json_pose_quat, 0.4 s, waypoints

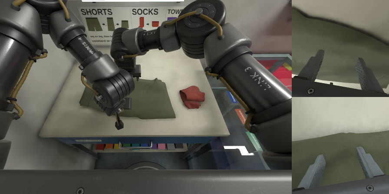R 601 82 199, 37 2 -93, 6 -100 0, 60. L 431 116 198, 47 3 -88, 1 100 3, 60. Base. Head 0 54. Camera 123 -1 696, 58 0 -81, 0 -100 0
{"right": {"position": [0.601, 0.082, 0.199], "rotation": [0.006, -0.981, -0.029, -0.191], "gripper": 0.060}, "left": {"position": [0.431, 0.116, 0.198], "rotation": [0.243, 0.008, 0.970, 0.015], "gripper": 0.060}, "base": [0.000, 0.000, 0.000], "head": [0.001, 0.951]}

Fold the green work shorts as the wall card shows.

{"right": {"position": [0.606, 0.114, 0.169]}, "left": {"position": [0.424, 0.103, 0.166], "rotation": [0.259, -0.026, 0.965, 0.008]}, "head": [0.002, 0.951]}
